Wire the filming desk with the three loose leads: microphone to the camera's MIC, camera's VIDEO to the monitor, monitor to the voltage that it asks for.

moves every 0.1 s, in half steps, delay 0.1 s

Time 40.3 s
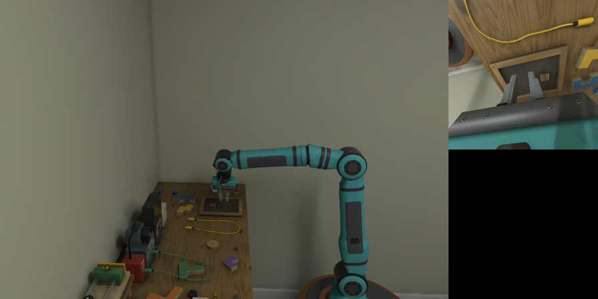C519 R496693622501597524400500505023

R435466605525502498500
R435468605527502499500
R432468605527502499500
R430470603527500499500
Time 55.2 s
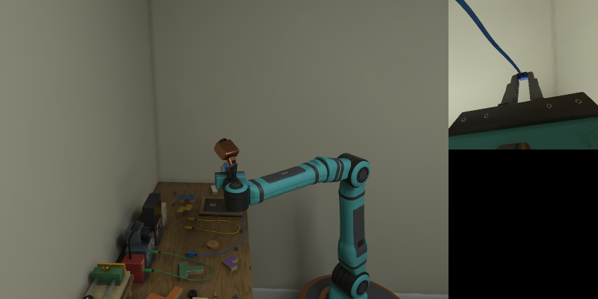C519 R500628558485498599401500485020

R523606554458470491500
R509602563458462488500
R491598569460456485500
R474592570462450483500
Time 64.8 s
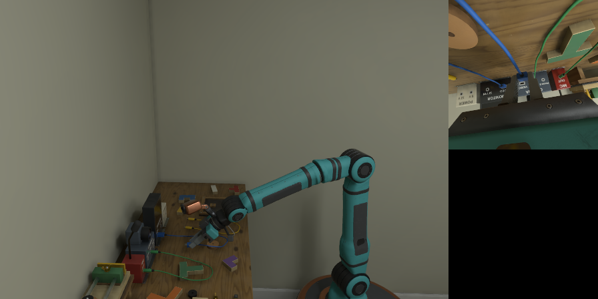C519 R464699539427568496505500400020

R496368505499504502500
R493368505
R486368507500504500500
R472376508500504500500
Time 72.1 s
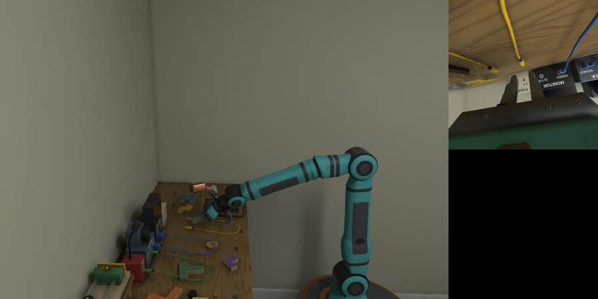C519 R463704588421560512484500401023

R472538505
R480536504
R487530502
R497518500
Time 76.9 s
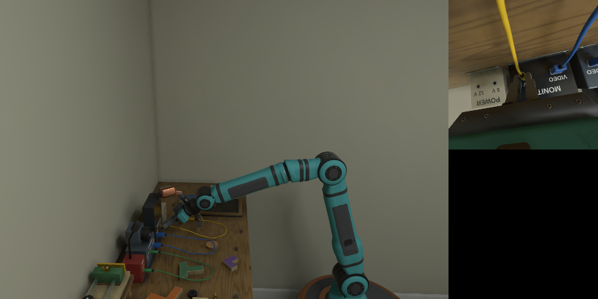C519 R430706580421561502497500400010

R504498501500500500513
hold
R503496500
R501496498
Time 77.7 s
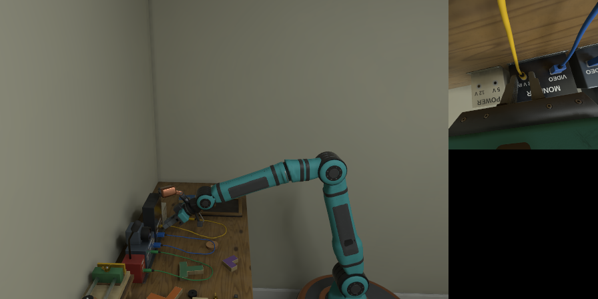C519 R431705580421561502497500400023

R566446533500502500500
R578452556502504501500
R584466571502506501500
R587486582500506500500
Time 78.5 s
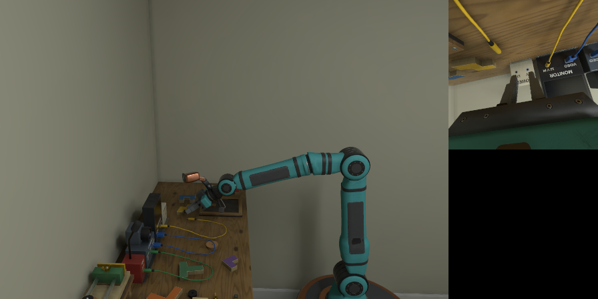C519 R456697599420560506492500400023

R543532539
R523518522
hold
hold
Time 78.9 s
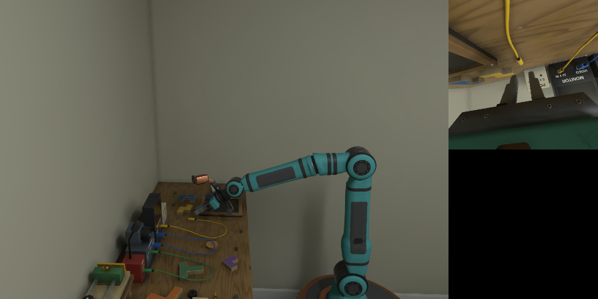C519 R465703607420560508490500401023

hold
hold
hold
R503498497
hold
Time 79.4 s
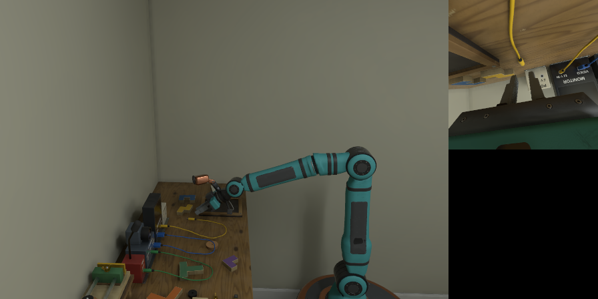C519 R465703608421560508490500401023

hold
R503496500
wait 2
R492508501
R480522502500498500500
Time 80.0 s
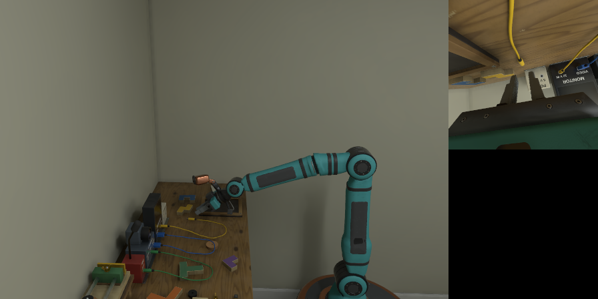C519 R465703607421560508490500401023

R471534504500496500500
R472538505
R480536504
R489530501500498500500
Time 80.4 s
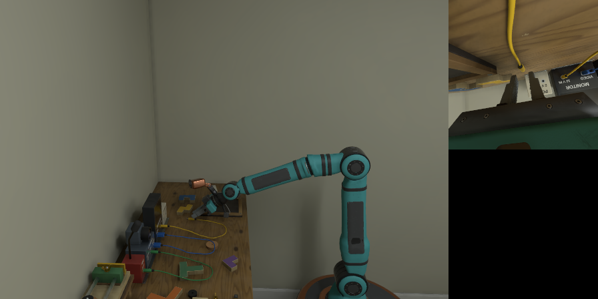C519 R460709608421560507492500400023

R496518499
R498510499
hold
hold
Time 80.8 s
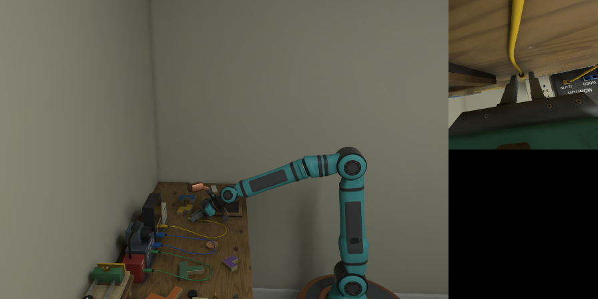C519 R459713608421560506492500400023

R503496500
R503496500502500501497
hold
R501498498500500500480
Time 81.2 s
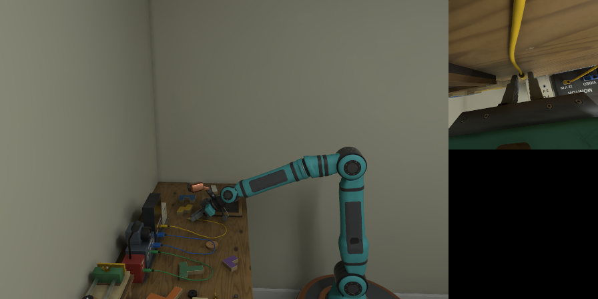C519 R459713608420560506492500400020

hold
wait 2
R502488501
R500470500
R484450500
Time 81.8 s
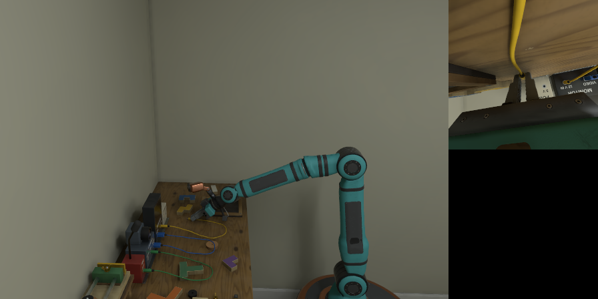C519 R459713608421560506492500400010

R460438498500498500500
R433440495500496500500
R413452494502494501500
R416464494500494503500
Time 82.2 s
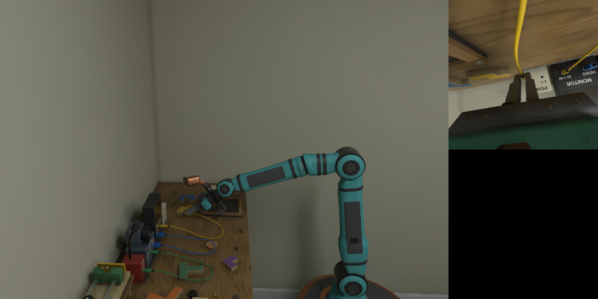C519 R453704608421561505493500400010

R430476496
R457484498499496502500
R480490499
hold
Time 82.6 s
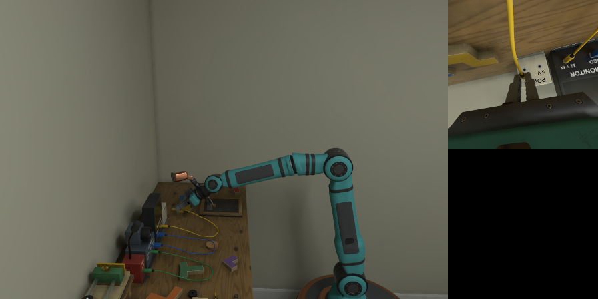C519 R439699607420560503496500400010

R501496498
hold
hold
R497516500
R490532499
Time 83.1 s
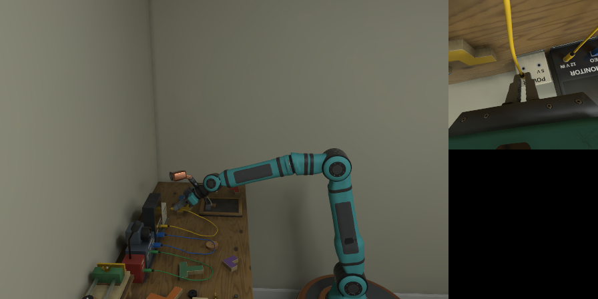C519 R439699607420560502497500400010

R483538499
R479528500
R480514499
R482506500
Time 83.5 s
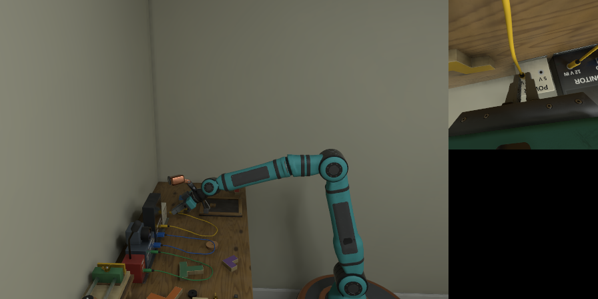C519 R436704607420560502497500400010

R483498499
R483496501502500501500
R480498502502500504500
R479502500500500506500
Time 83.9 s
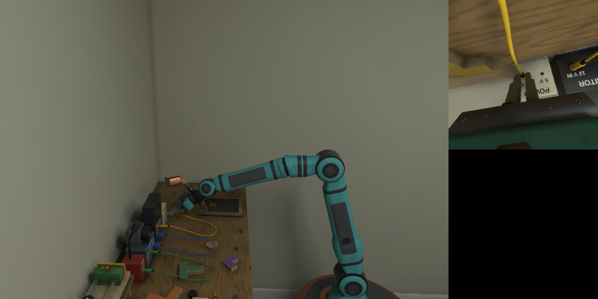C519 R433705607421561502497500400011

R479502500
hold
hold
R493500499
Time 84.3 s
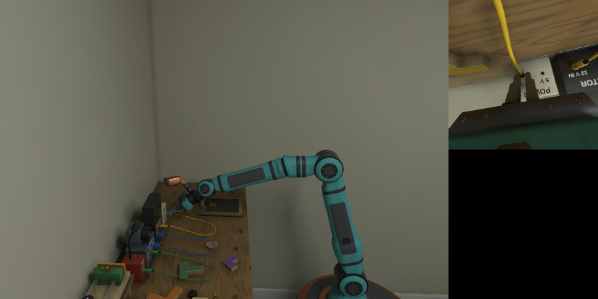C519 R432706607420560502497500400011

R497498500
R501498498500500500500
R506496500
hold
hold
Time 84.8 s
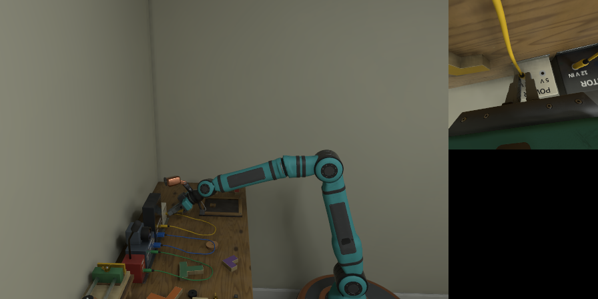C519 R432706607420560502497500400011

R506496500501500498512
hold
hold
hold
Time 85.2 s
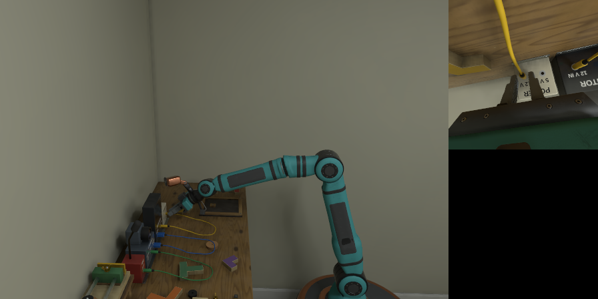C519 R432705607420560503497501400023

R501494498
R504476498
R510454498
R517426499
R527410499500500500508
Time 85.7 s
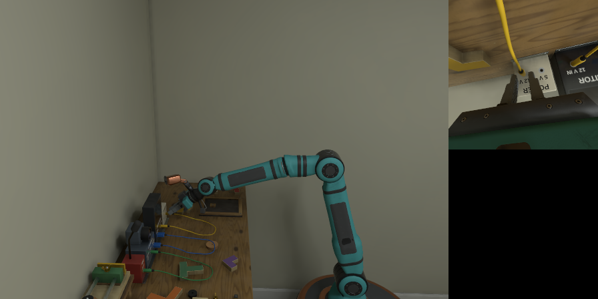C519 R432702607420560503497501400023

R544404498
R565408498500500500513
R588426496
R600442496500500500506
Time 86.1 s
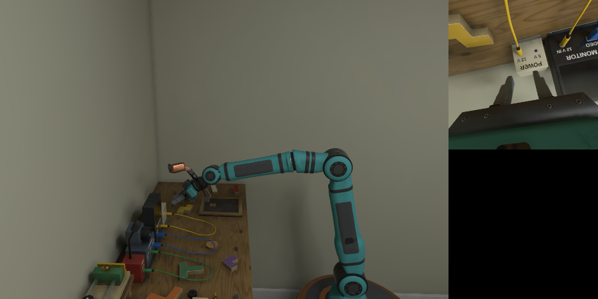C519 R439687607420561503497500400044

R592460497
R571472497
R540486500
R517494499
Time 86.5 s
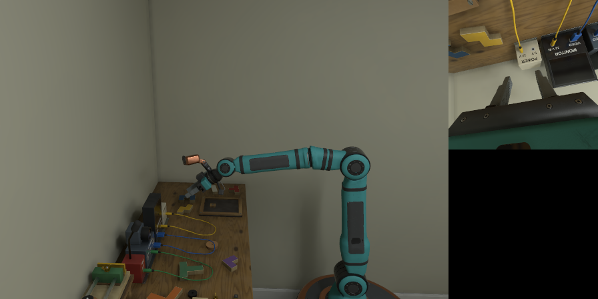C519 R455678607420560503497500400050

hold
hold
hold
R503496500
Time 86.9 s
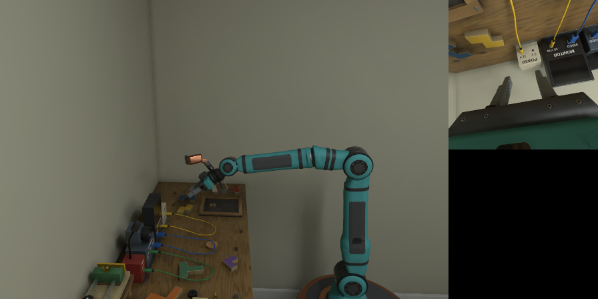C519 R457678607420561503497500400050

hold
hold
hold
hold
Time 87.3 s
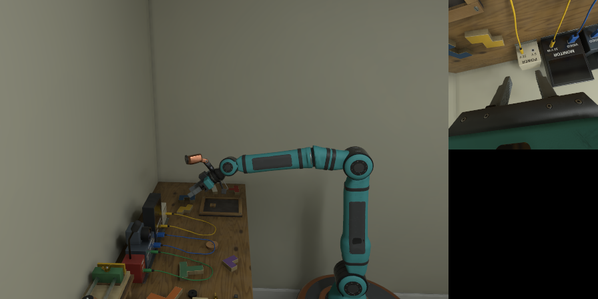C519 R457678607420561503497500400050

hold
hold
hold
hold
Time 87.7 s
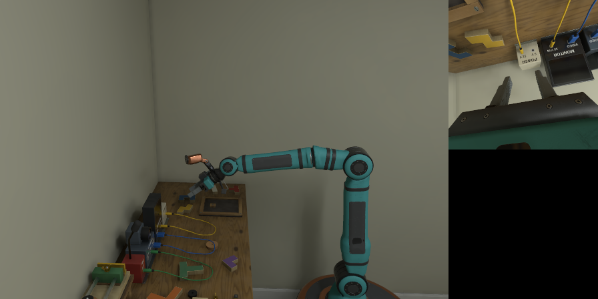C519 R457678607420561503497500400050

done
